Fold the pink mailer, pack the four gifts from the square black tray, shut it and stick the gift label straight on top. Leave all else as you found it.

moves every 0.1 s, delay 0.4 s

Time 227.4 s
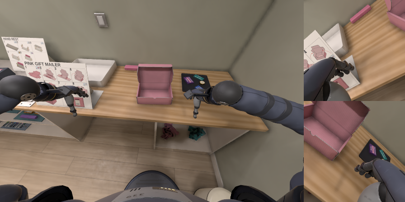C549 R553602331500600500500500600096t515487623i521606624m504607625r487607622l472605602e628566278 L413597330500600500500500400096t515512623i521394624m504394625r487393621l472395602e363554242 E500549

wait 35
B500500495
B500500482
R501500500 B500500463
L502500501 B500500448
B500500440
R502500499 B500500440
R501500499500501500500 B500500448
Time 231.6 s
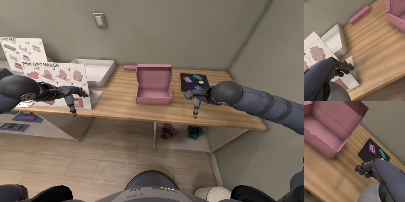C549 R553602331500600500500500600096t515487623i521606624m504607625r487607622l472605602e629566275 L413597330500600500500500400096t515512623i521394624m504394625r487393621l472395602e364554245 E500549

R499500499 B500500462
R498500500500500500500 B500500481
L499500499 B505500495
L498500499 B518500501
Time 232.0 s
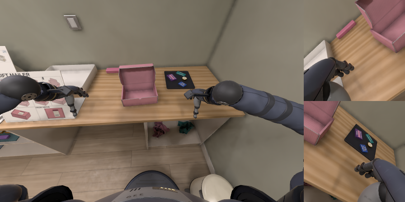C549 R553602331500600500500500600096t515487623i521606624m504607625r487607622l472605602e629566275 L413597330500600500500500400096t515512623i521394624m504394625r487393621l472395602e363554245 E500549

R499500502 B533500501
B545500500
B554500500
B558500500
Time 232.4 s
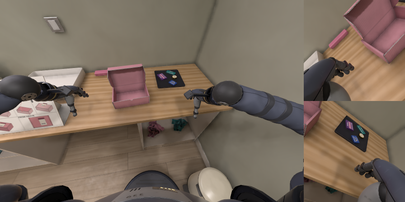C548 R553602332499600501500499600096t515487623i521606624m504607625r487607622l472605602e628567280 L413596331500600500500500400096t515512623i521394624m504394625r487393621l472395602e363554245 E500549

B556500500
B549500500
B538500500
B524500500
